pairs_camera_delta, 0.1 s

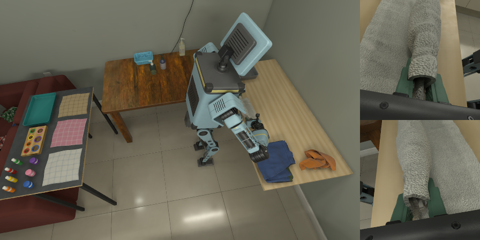R 589 -13 1637, -10 -39 91, 99 -15 4, 18. L 554 -173 1744, 15 99 -1, -99 15 -6, 16. Base. Camera 2207, -4 -55 -83

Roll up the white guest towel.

R: position x=-1 y=-6 z=-11 rotation rx=+0.7 ry=-0.1 rz=+0.0 grip=-8 | L: position x=+0 y=-6 z=-10 rotation rx=-0.3 ry=+0.3 rz=-0.2 grip=-7
